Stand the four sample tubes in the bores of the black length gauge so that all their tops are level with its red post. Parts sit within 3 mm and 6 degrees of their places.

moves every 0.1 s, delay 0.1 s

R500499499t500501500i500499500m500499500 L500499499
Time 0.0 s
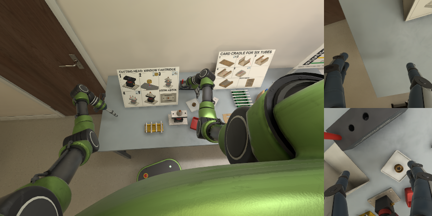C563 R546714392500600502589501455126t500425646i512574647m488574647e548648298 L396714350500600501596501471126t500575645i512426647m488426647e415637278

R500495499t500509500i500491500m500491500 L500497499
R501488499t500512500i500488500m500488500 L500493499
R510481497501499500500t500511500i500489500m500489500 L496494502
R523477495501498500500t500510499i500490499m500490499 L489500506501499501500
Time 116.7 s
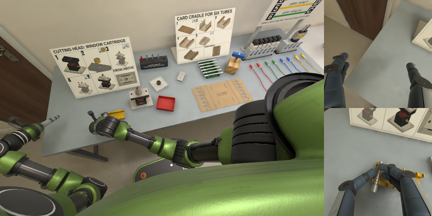C563 R417676326472568568585484551009t500486645i512510645m488515647e529650271 L355656306460577550577498564126t500575645i512426647m488426647e434652235

R504504478506500490500
R503508484505500493500i500503501
R502508491503500496500t500499501i500502501
R502506497
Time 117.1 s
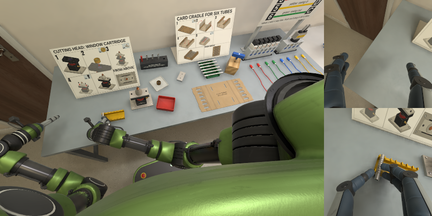C563 R418676320479566572582472549015t500484645i512514646m488516647e527650270 L355656306460577550577498564126t500575645i512426647m488426647e434652235

hold
R501501500i500501500
hold
hold
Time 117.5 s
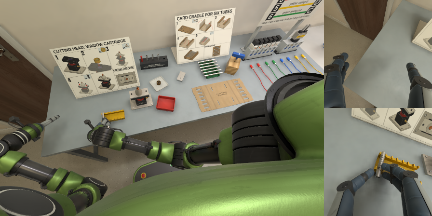C563 R418678319480565573582470549016t500483646i512516646m488516647e527650269 L355656306460577550577498564126t500575645i512426647m488426647e434652235

R501499499
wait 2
Rt500505500m500485494
hold
Rm500485494
Rt500504499m500486493
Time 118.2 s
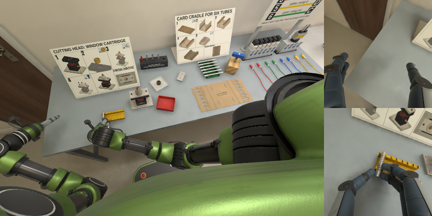C563 R418678319480565573582470549010t500485646i512516646m488508644e527650269 L355656306460577550577498564126t500575645i512426647m488426647e434652235

Rt500506498m500486493
Rt500508497
Rt500511495
Rt500513494
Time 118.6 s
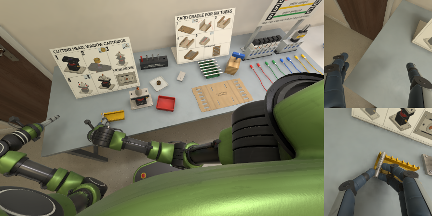C563 R418678319480565573582470549009t500485646i512516646m488506643e527650269 L355656306460577550577498564126t500575645i512426647m488426647e433652235

Rt500514493
hold
hold
hold
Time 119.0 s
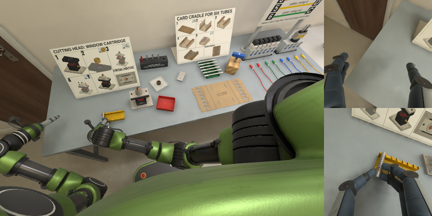C563 R418678319480565573582470549007t500488644i512516646m488508644e527650269 L355656306460577550577498564126t500575645i512426647m488426647e434652235

R501493500
R501486500
R502475503
R503467509501498499500
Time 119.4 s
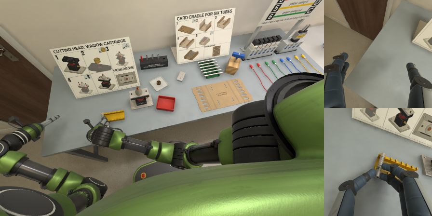C563 R418676319480565573582470549007t500488644i512516646m488508644e527650269 L355656306460577550577498564126t500575645i512426647m488426647e434652235

R507460525504492495500
R511459542507485490500
R514463553511477484500
R515469555515472480500
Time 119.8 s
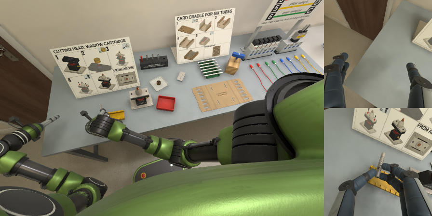C563 R420663328477563574574462556007t500488644i512516646m488508644e525649272 L355656306460577550577498564126t500575645i512426647m488426647e434652235

R516474554517469477500
R517477552518468476500
R518477552519468475500
R520477552519469475500
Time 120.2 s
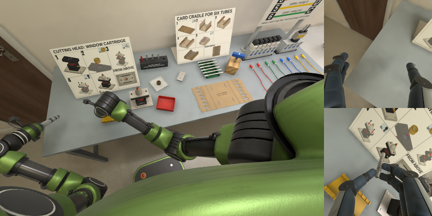C563 R425653348464556575533432566007t500488644i512516646m488508644e521646281 L355656306460577550577498564126t500575645i512426647m488426647e434652235

R522477552520470474500
R525476552520470474500
R528477551521471473500
R531476550521471473500
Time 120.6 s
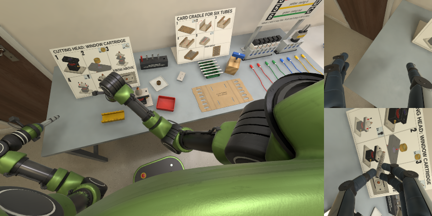C563 R432647364455551573494416555007t500488644i512516646m488508644e519644287 L355656306460577550577498564126t500575645i512426647m488426647e434652235

R534476548521472473500
R537476546521473472500
R540476545522473472500
R542476543522474471500
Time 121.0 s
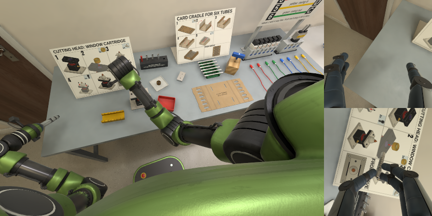C563 R443639380447549569454415525007t500488644i512516646m488508644e518641295 L355656306460577550577498564126t500575645i512426647m488426647e434652235

R545476542522474471500
R547476540522474471500
R550478539521474471500
R551480538521474471500
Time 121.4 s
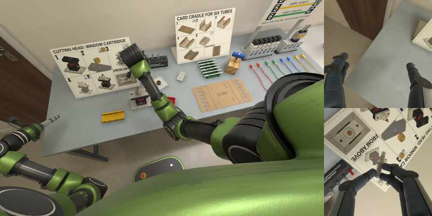C563 R457631394443551564426434487007t500488644i512516646m488508644e521640300 L355656306460577550577498564126t500575645i512426647m488426647e434652234

R553483538521475470500
R553486538521475470500
R554491538520474469500
R554496539519474469500
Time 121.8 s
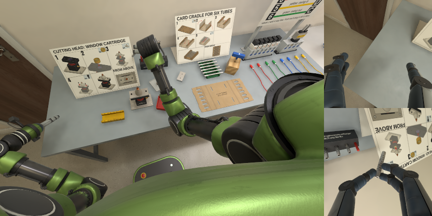C563 R474626407442556559419468451007t500488644i512516646m488508644e527640305 L355656306460577550577498564126t500575645i512426647m488426647e433652234

R554503540518473469500
R552511540517473470500
R550520540516473470500
R546529540514473470500
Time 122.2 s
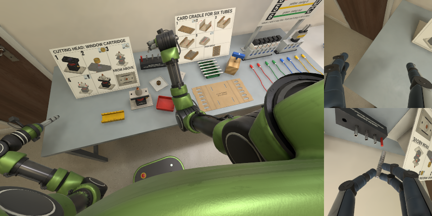C563 R491628421446565553435508424007t500488644i512516646m488508644e534640309 L355656306460577550577498564126t500575645i512426647m488426647e433652234

R543541540512476474500
R538549538509481479500
R530552529505488487500
R520549519
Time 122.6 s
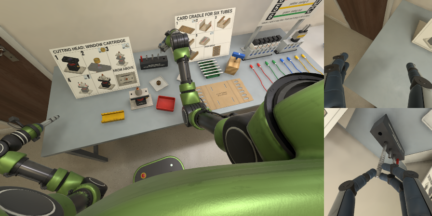C563 R502646434453574548463533413007t500488644i512516646m488508644e538643313 L352661306460577550577498564126t500575645i512426647m488426647e431657234

R510539508
R504527502
R501515499
R500507499
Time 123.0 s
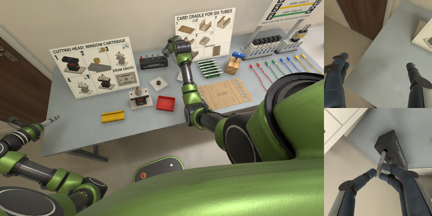C563 R505657435454575547467535412007t500488644i512516646m488508644e540642310 L351659302460577550577499564126t500575645i512426647m488426647e430655231

hold
hold
hold
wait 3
R500499499
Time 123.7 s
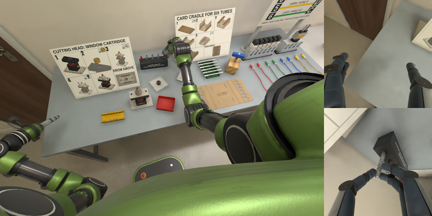C563 R505659435454575547467535412007t500488644i512516646m488508644e540642310 L352659302460577550577499564126t500575645i512426647m488426647e430655231

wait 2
R500499499501501502500
R500499499501502503500
R500499499500503504500
R500499499500504504500
hold
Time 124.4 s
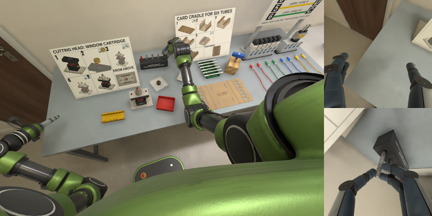C563 R505658435453573549465535413007t500488644i512516646m488508644e540642309 L352659302460577550577499564126t500575645i512426647m488426647e430655231

hold
hold
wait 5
R501500499
R501501498
